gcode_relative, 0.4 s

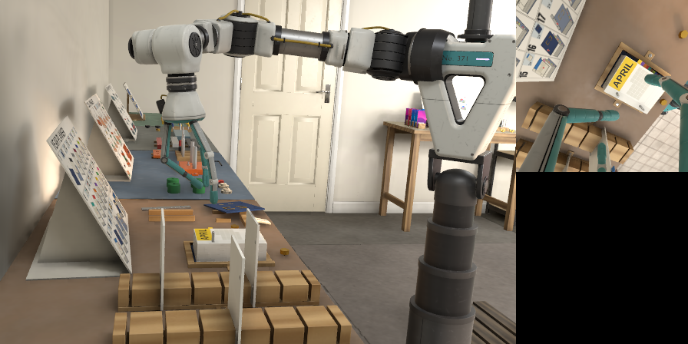R 566 -393 957, -6 7 -100, -71 70 10, 114, tips 0 23 184, 72 41 200, -72 41 200. Base. Camera 1400 330 1222, -82 -54 -19, -56 82 6

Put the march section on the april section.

G91 G1 X37.8 Y16.7 Z32.6 A-11.2 B-11.3 C1.1 S113.7
